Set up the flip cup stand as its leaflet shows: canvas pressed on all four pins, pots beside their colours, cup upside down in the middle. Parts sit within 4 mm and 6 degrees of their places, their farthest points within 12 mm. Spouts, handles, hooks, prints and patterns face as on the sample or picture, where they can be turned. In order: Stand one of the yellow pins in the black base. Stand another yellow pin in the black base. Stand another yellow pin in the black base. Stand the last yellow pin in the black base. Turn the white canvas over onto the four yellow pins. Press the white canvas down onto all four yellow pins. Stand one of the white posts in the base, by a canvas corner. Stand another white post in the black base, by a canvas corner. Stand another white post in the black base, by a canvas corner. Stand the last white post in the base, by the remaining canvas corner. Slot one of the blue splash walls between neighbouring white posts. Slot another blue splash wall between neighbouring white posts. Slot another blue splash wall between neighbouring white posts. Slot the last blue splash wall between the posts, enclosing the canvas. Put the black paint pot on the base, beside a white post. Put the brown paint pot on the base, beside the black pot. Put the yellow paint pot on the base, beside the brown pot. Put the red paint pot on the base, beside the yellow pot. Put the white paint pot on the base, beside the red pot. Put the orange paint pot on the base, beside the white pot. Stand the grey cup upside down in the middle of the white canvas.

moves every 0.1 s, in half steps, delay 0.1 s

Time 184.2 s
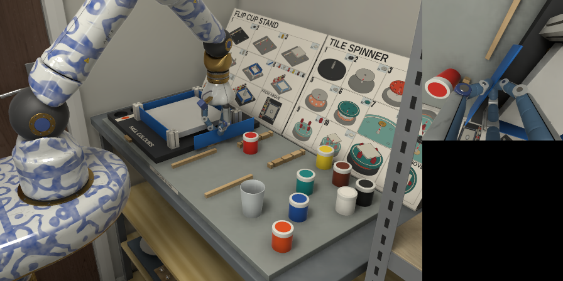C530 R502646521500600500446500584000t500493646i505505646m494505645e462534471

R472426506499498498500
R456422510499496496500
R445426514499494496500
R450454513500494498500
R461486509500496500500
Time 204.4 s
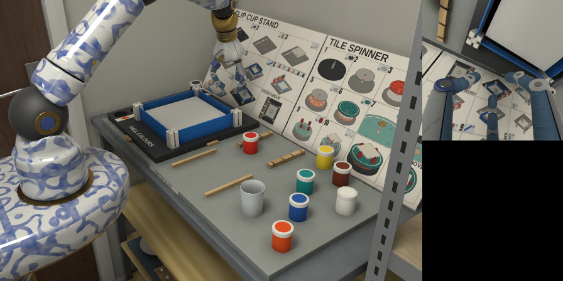C530 R515628558512598517444492582051t500466647i529517646m471517647e462542485

R559498413494500501500
R559498413496500501500
R561498414496500501500
R561500416496500501500
R559502415496500501500
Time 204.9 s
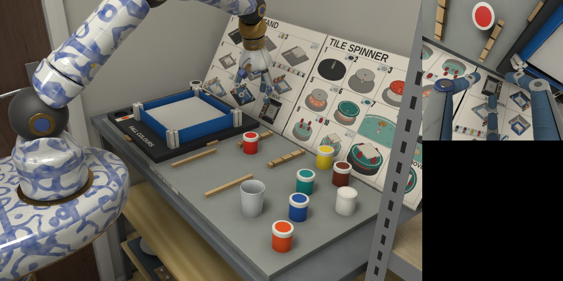C530 R532627534511598513444496582051t500466647i529517646m471517647e468540473

R559502413496500501500
R561502414496500499500
R561504414496500499500
R559504415494500501500
R561502416
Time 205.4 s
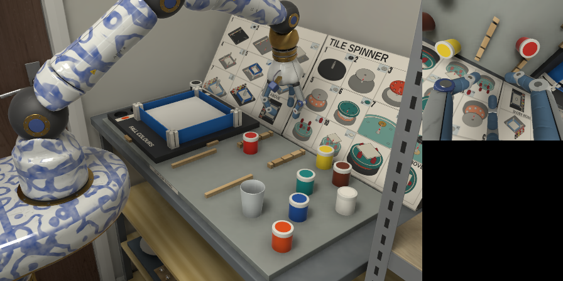C530 R549628510511599510443498582051t500466647i529517646m471517647e475543463

R561504414496500499500
R559504413496500501500
R559504413496500501500
R561504416496500499500
R558508417496500499500
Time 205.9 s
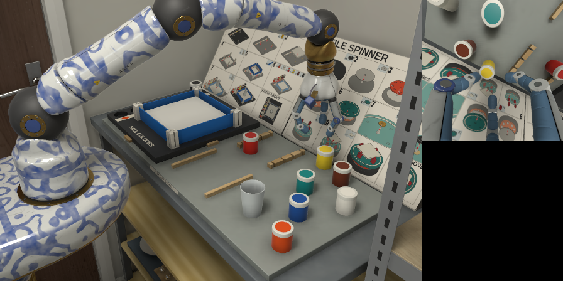C530 R565629486510599506443501582051t500466647i529517646m471517647e483552455

R549526431496500499500
R537544449496500499500
R521548472
R507542489
R500524498
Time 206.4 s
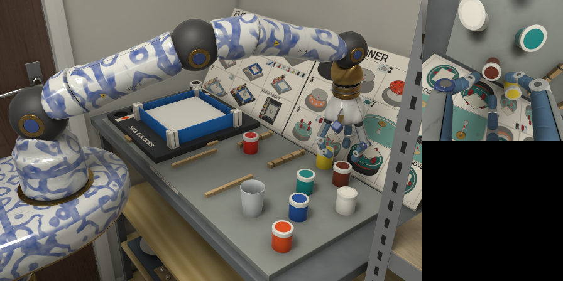C530 R575638472509600503443503582051t500466647i529517646m471517647e490566451

hold
hold
hold
R499518494
R499534487500498500500
R498534489
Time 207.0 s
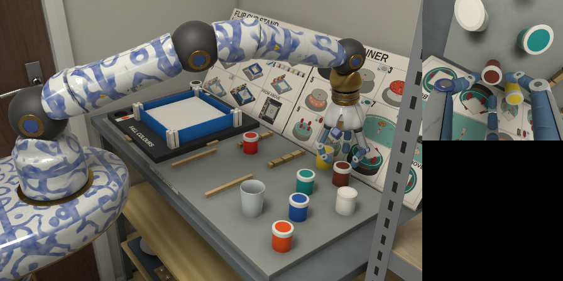C530 R575642471510599503443503582051t500466647i529517646m471517647e491567450

R499526496
R498514500
hold
R500498500
hold
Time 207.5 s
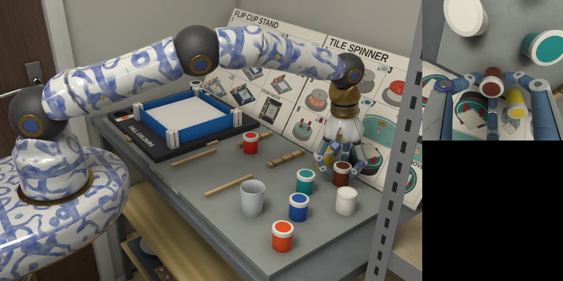C530 R575648470510599503442503582051t500466647i529517646m471517647e491568449

Rt500504500i498499501m503499500
Rt500506500i496498501m505497500
Rt500506500i496497500
Rt500506500i495497500m505497500
Rt500506500i495497500m505497500
Rt500501500i495497500m501500500
